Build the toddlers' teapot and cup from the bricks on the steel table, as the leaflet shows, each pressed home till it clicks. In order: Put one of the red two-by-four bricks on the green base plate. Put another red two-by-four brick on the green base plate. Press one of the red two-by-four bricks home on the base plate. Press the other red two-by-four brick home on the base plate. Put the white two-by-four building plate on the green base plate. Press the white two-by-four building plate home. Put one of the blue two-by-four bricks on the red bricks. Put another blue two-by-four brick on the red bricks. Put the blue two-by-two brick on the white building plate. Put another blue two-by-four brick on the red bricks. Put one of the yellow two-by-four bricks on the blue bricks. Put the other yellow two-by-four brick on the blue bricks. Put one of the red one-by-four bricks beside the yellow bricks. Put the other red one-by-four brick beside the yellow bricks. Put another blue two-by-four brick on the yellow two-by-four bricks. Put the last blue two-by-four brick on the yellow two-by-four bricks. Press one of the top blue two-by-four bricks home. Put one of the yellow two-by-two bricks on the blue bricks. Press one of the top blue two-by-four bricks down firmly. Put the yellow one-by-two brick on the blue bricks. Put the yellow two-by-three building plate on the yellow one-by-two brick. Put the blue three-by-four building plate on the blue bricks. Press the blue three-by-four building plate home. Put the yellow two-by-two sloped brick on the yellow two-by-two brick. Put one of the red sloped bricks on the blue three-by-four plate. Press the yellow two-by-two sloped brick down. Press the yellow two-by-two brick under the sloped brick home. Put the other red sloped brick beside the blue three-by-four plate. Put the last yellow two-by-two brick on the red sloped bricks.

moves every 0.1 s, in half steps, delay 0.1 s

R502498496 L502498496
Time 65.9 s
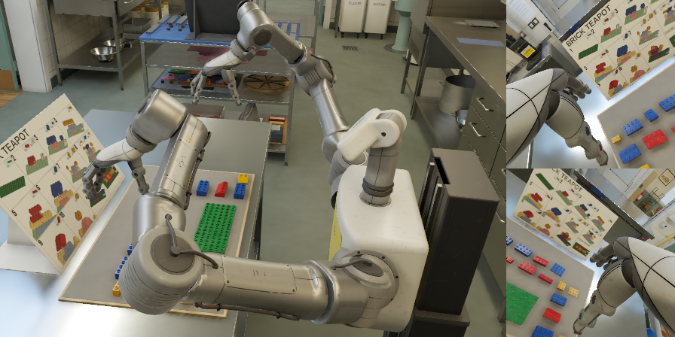C530 R475628575500600500401500515104t509490633i525612635m507613635r489613631e552624622 L429644479500600500599500485103t509510633i525388635m506387635r489387631e468620389

B498496499
B492485498
B483471496
B476460494
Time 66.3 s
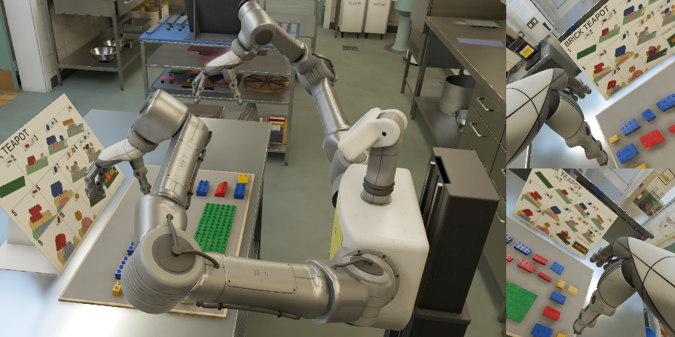C530 R477628577501600500401501515104t509490633i525612635m507613635r489613631e554624624 L431644481501600500599499485103t509510633i525388635m506387635r489387631e469620392

L512494512 B473453492
B473452492
B475457493
B480467494
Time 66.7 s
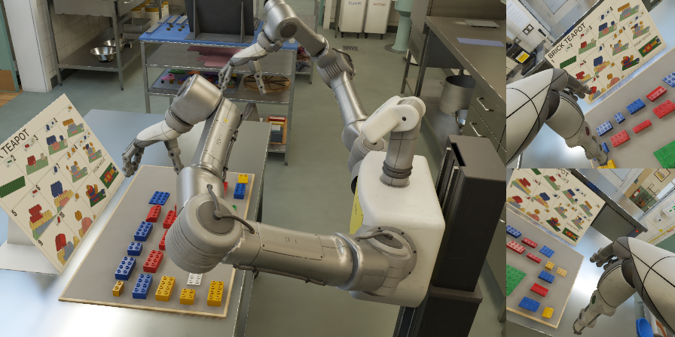C530 R495628599500600500402500518104t509490633i525612635m507613635r489613631e571623641 L447644504500600500598500482103t509510633i525388635m506387635r489387631e481620411

B488480496
R498496489
hold
hold
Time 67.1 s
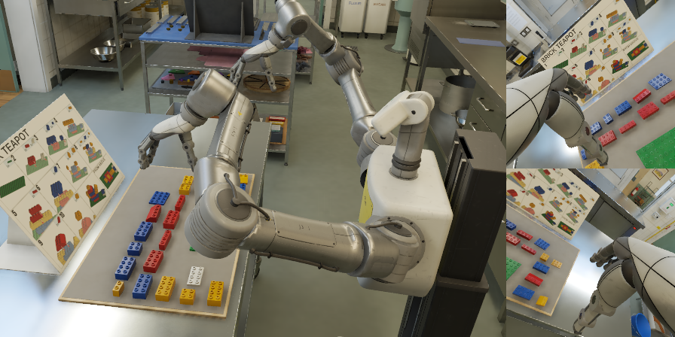C530 R501628605500600500402500519104t509490633i525612635m507613635r489613631e579623650 L452644511500600500598500482103t509510633i525388635m506387635r489387631e487621420

hold
hold
hold
hold
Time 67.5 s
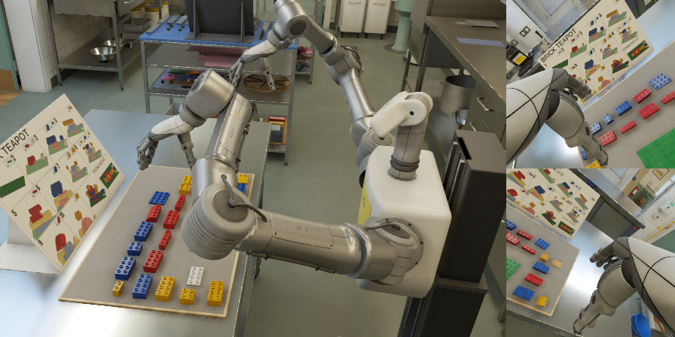C530 R501628606500600500402500519104t509490633i525612635m507613635r489613631e580624650 L452644511500600500598500481103t509510633i525388635m506387635r489387631e487620420

hold
hold
hold
E501499
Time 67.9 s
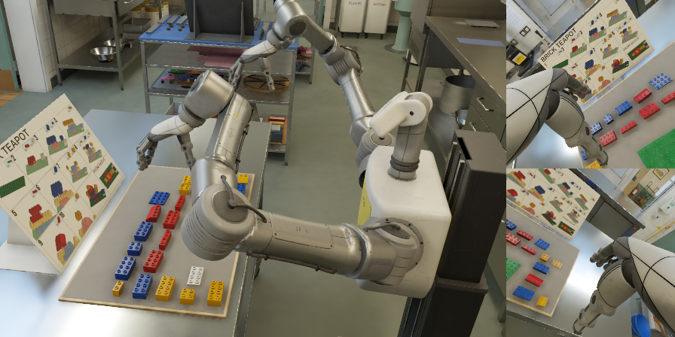C530 R501628605500600500402500518104t509490633i525612635m507613635r489613631e579624650 L451644511500600500598500482103t509510633i525388635m506387635r489387631e487620420

E516494
E541484
E566474
E573471
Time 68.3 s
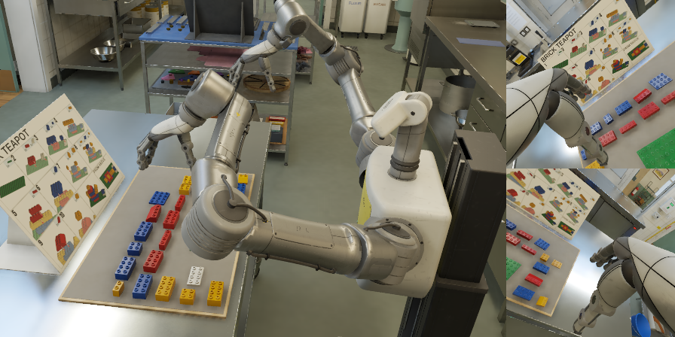C530 R501628605500600500402500519104t509490633i525612635m507613635r489613631e580624650 L451644511500600500598500482103t509510633i525388635m506387635r489387631e487620420

E558477
hold
hold
hold
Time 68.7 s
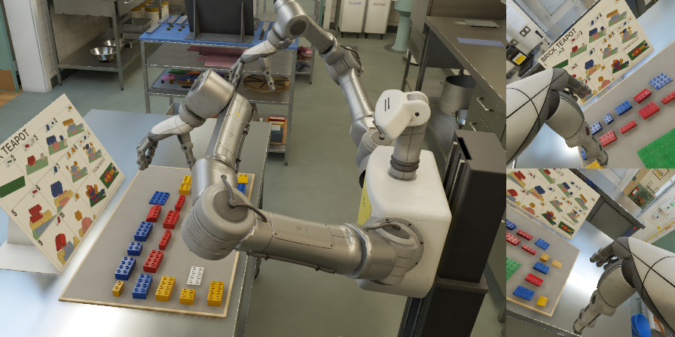C530 R501628605500600500402500519104t509490633i525612635m507613635r489613631e580624650 L451644511500600500598500482103t509510633i525388635m506387635r489387631e487620420

hold
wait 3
Ri499500500m500497500
Ri497500500m499479497r499486501
Ri494500500m499449481r499458493
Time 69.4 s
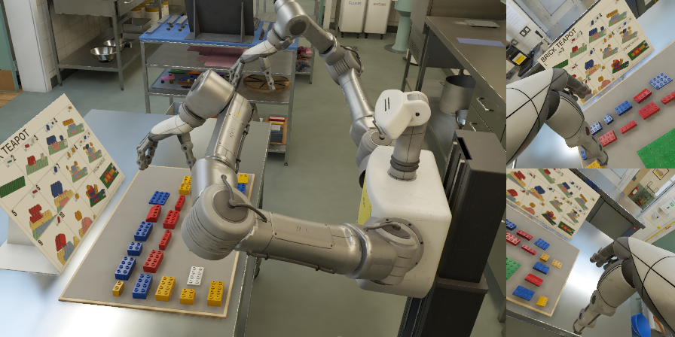C530 R501628605500600500402500519104t509490633i524612635m506610635r489612631e580624650 L451644511500600500598500482103t509510633i525388635m506387635r489387631e487620420

Ri493500499m500442455r500436464
Rm501462452r501451446
Rm501487468r502477456
Rm501499489r501496480
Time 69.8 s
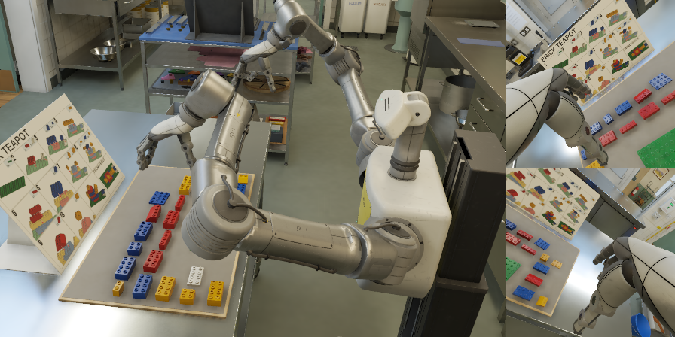C530 R501628605500600500402500519074t509490633i517612634m506547587r488544586e580624650 L451644511500600500598500482103t509510633i525388635m506387635r489387631e487620420

Rm500500496r501499493
Rr500501495
Rm500500499r500501496
Lm500501500
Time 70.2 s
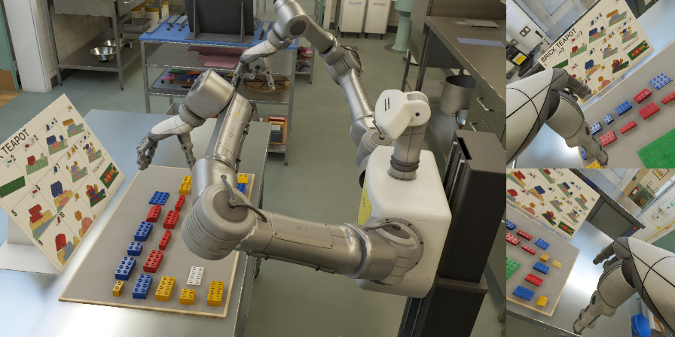C530 R501628605500600500402500519073t509490633i517612634m506547580r489543573e580624650 L451644511500600500598500482103t509510633i525388635m506387635r489387631e487620420

Li498500500m499513501r500507501
Li495500500m498546486r499535497
Li493500500m499557464r499564471
Li494500500m501544452r500556448
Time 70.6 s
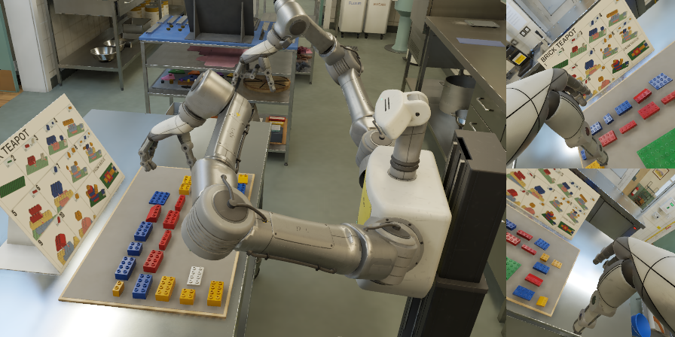C530 R501628605500600500402500519073t509490633i517612634m507547580r489544572e580624650 L451644511500600500598500482088t509510633i521388635m505423628r488413630e487620420

Lm501519465r500528448
Lm501505485r501505474
Lm501501493r501502492
Lm501500495r501500496
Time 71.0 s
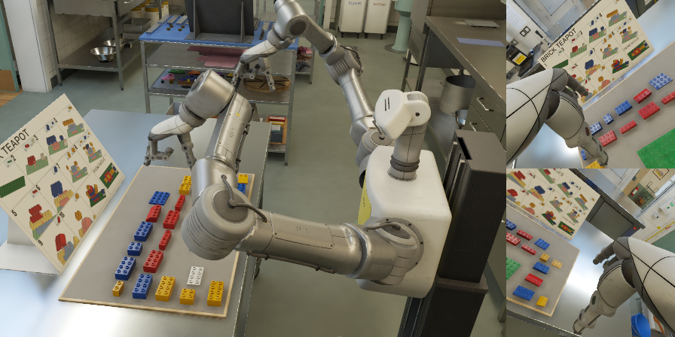C530 R501628605500600500402500519073t509490633i517612634m507547580r489544572e580624650 L451644511500600500598500482073t509510633i517388634m506453585r489457575e487620420

hold
R501498496t500503501i499495502 L501498496t501497501i500505501r500499498
R484498477t501506501i500490502 L491498479500514500500t501494501i500509501
R464498453t502509501i500487501 L476498458500532500500t502491501i500511501
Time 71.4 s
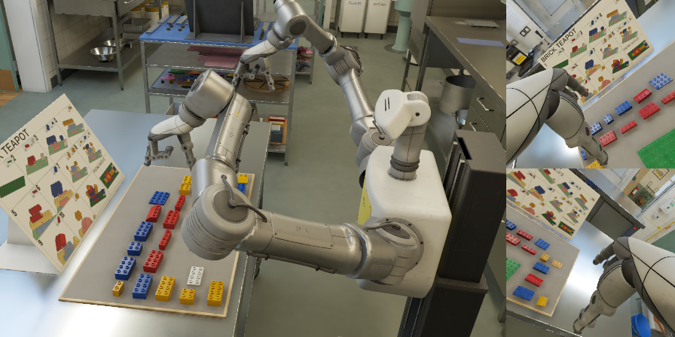C530 R501628605500600500402500519071t509491634i516610635m507547580r489544572e579624650 L451644510500600500598500481070t509509634i517392635m507453580r489457571e487620420

R439498424t502510500i500489500 L464508441502546500500t502490500i500510500
R422498405500498500500t502509499i500491499 L460520435502554500500t502491500i500505500
R417498400t502509500i500491500 L467540448502556500500t502491500i500505500
R419498402500498502500t502509500i500490500 L479560464500556500500t501497500i500505500
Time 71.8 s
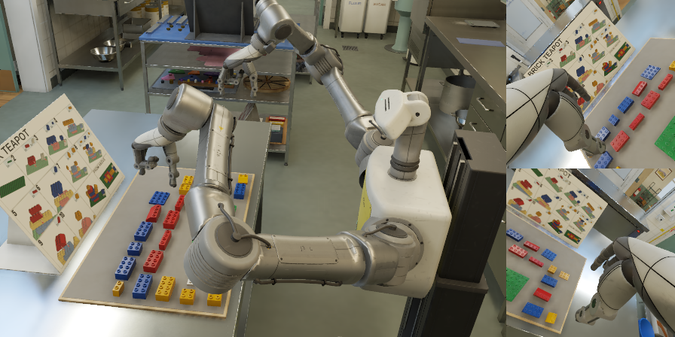C530 R487628589501600500402501518050t511504634i516594635m507547580r489544572e561621644 L444647499500600500586499449052t511496634i517403635m507453580r489457571e489627408

R419500402t502510500i500490500 L489574478500556500500t501497500
R419502400500498502500t502510500i500490500 L494578483502554500500t500497500i500505500
R419514402t502510500i500495500 L495580489502554500500t500501500i499500500e501554477
R420528404t500499500 L496580491502556500500t500499500
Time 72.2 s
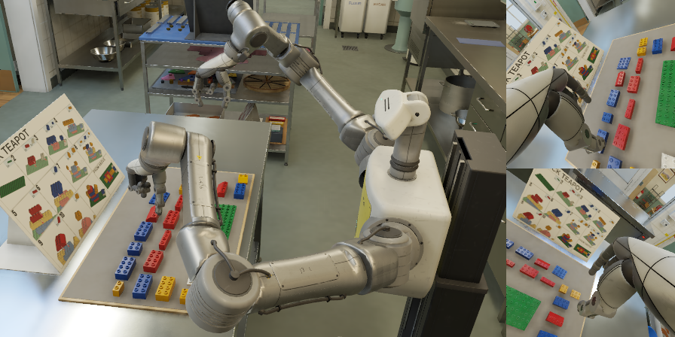C530 R470628568501600500401501517031t513517634i516581635m507547580r489544572e539617630 L441662495500600500559499419044t512491634i517409635m507453580r489457571e490639399

R426548413501498504500t500507499i501489498m500500498r500500498 L499580494500556500500
R432568421t500498500i500498500m500500501r500499500 L499580496500556500500
R443588433499498502500t500502500m500500501r500500501 L500578498500554500500
R452604445499498502500t500502500i500501500m500500501r500500501 L502576500500554500500
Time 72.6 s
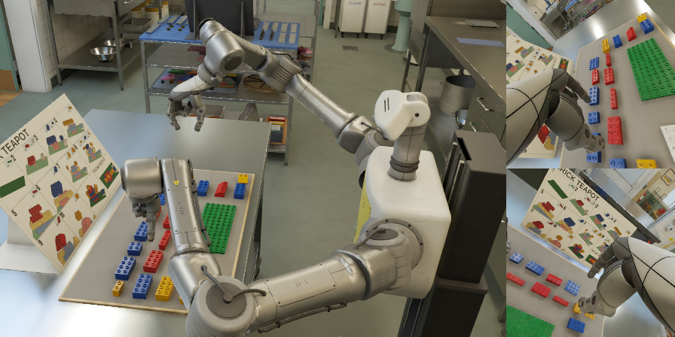C530 R454640550501600501401501516026t514520634i517576635m507547580r489543571e524619616 L440680493500600500522500402045t512491634i516407635m507453580r489457571e489650397

R464614459499498502500t501513498i501488497m500500498r500501498 L502566500500546500500
R472620470499498502500t500501500i499501500m499500500r500500499 L502552501500536500500
R480624478t500499501i499505501m500500501 L502538501500528500500
R486626485499498502500t499496501m500500501r500500501 L502530501500520500500
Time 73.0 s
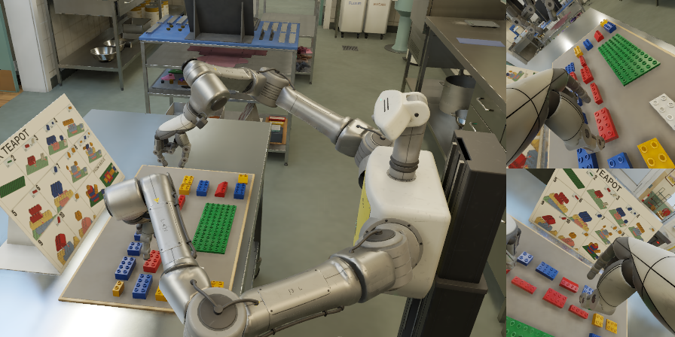C530 R447664541501600501401500514019t514525633i517574635m506547580r489544570e516630611 L440693493500600500491500400045t512491634i516407635m507453580r489457571e487660400

R494620491r500500501 L502518501500512500500
R497608495 L502506500
R500580498
R502554500500498500500
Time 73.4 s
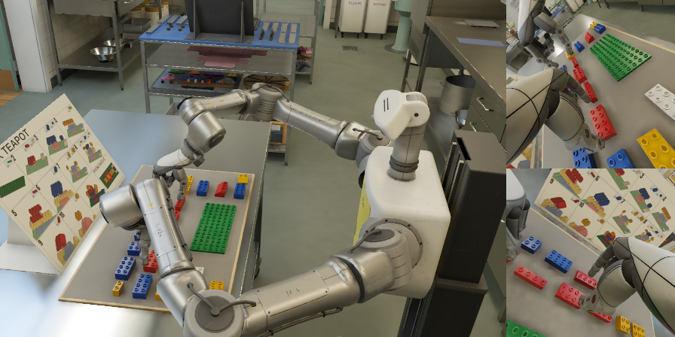C530 R444688539500600500401500514023t514523634i516578635m507547580r489543571e512642612 L440697493500600501483501401045t512491634i516407635m507453580r489457571e486663402

R502536500
R502530500
R502518501 L502498501
hold
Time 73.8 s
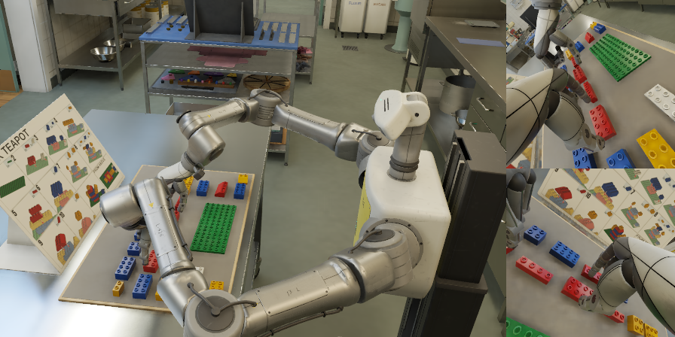C530 R444696539500600501401500513023t514523634i516578635m507547580r489543571e512647612 L440697493500600500483500401045t512491634i516407635m507453580r489457571e486663402

hold
R502498501
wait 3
R504496501 L504496501
hold
hold
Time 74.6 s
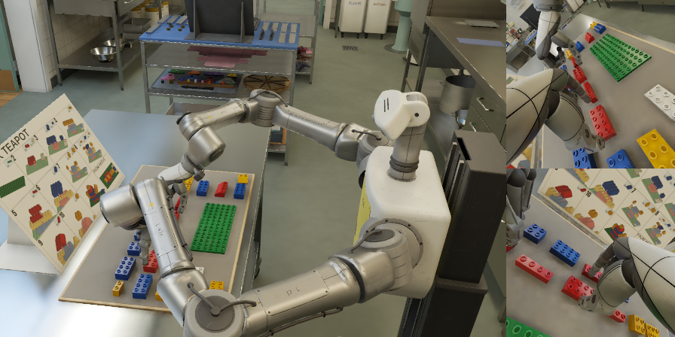C530 R445696539500600500401500513023t514523634i516578635m507547580r489543571e512648613 L440696493500600500483500401045t512491634i516407635m507453580r489457571e486663402

hold
R502516501
R502532501
R500536502
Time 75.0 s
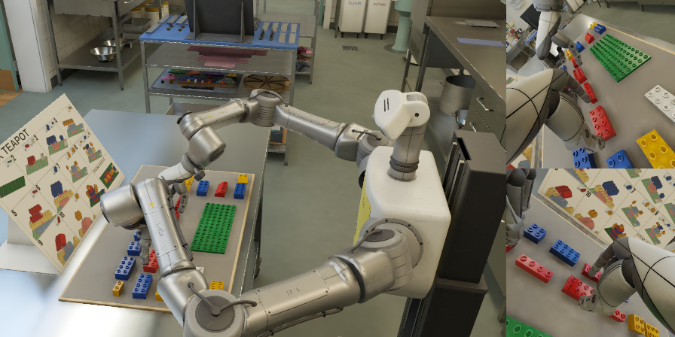C530 R445697539500600500401500513023t514523634i516578635m507547580r489543571e512648613 L440696493500600500483500401045t512491634i516407635m507453580r489457571e486663402

R500526502498500500500
R502514501
R504504501
hold
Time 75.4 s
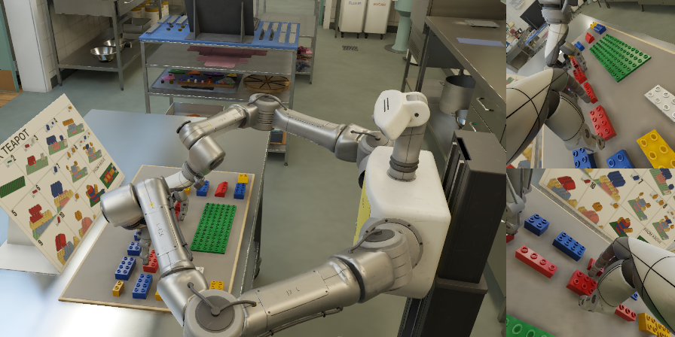C530 R444703539500600500401500513023t514523634i516578635m507547580r489543571e512651613 L440696493500600500483500401045t512491634i516407635m507453580r489457571e486663402

hold
Rt500502500i500499500
Rt501505500i500495500
hold
Rt501504500i500495500
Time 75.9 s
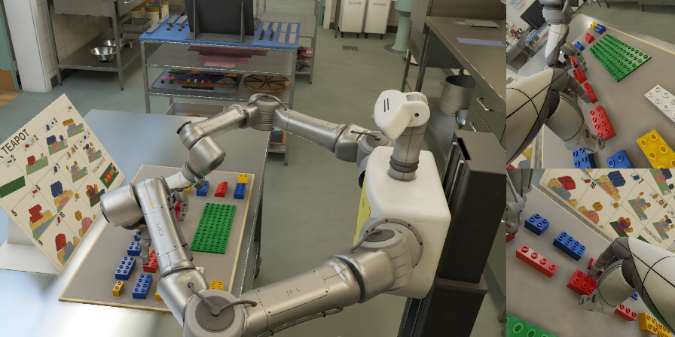C530 R445704539500600500401500513020t514525634i516577635m507547580r489543571e512651613 L440696493500600500483500401045t512491634i516407635m507453580r489457571e486663402

Rt501503500i500495500
Rt501503500i499500500
Rt500510498i501489497m500500499r500500499
Rt502521494i503478493m500500497r500500497
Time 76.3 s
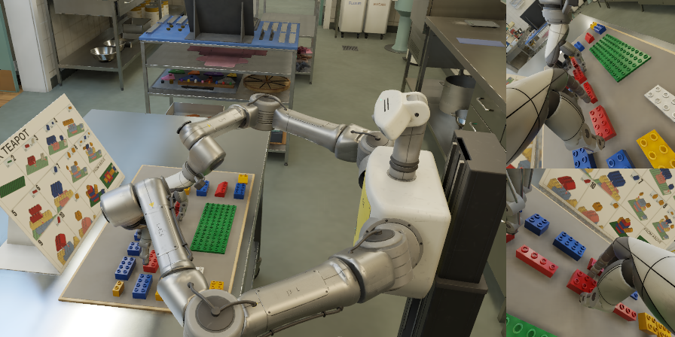C530 R445703539500600500401500513015t515529634i516574636m507547580r489543571e512651613 L440696493500600500483500401045t512491634i516407635m507453580r489457571e486663402

R504496501t502526491i504472490m500500496
R515480501t502525491i504475491r500500497
R531464499t502525492m500500497r500500497
R563468498t502523492i504476492m500500497r500500497
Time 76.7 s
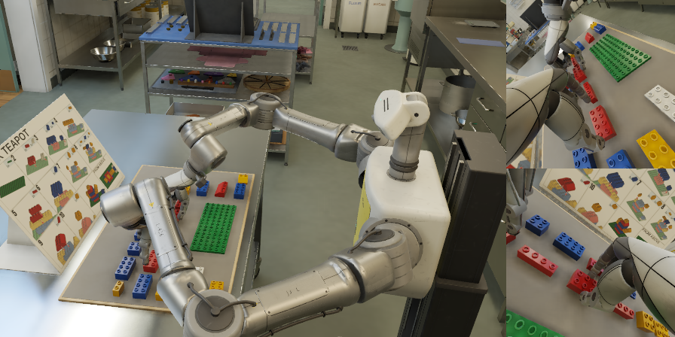C530 R446701539500600500401500513013t515530634i516572635m507547576r489544568e512651614 L440696493500600500483500401045t512491634i516407635m507453580r489457571e486663402

R591482495t502522493i504477493m500500497r500500497
R608492495t501521494i503479494m500500497r500501497
R610496495501498498500t501519495i503480494m500500497r500501497
R598498496501498498500t501518495i503481494m500500497r500501497
